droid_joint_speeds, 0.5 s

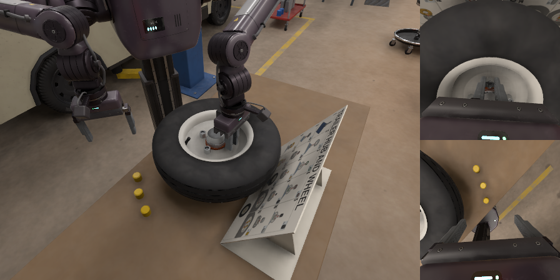R joints 134 66 -134 136 -76 10 -11, 338 -261 221, -1 1 -100, -25 -97 -1, 110. L joints 109 13 -123 94 -61 16 15, 482 48 157, 1 0 -100, 43 -90 0, 18. Torso joints 784. Base. Camera 899 -212 664, -64 29 -71, 45 89 -4

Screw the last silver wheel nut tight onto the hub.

[0.00, 0.00, 0.00, 0.00, 0.00, 0.00, 0.00, 0.00, 0.14, -0.12, -0.20, 0.02, 0.23, 0.12, -1.63, 0.74, 0.000, 0.000, 0.000, 0.000]
